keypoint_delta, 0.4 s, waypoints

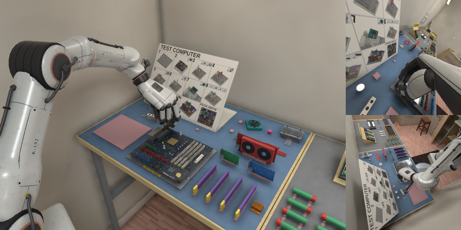R -53 609 859, 0 100 0, 90 0 -43, 16, tips 22 50 176, 33 88 177, 9 87 177, -14 57 93, -31 56 84. Base. Camera 667, -2 56 83, 100 4 0

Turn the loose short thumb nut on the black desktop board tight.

R501501499501499480496499520t500504500i500497500m500497499r500501496l500500497
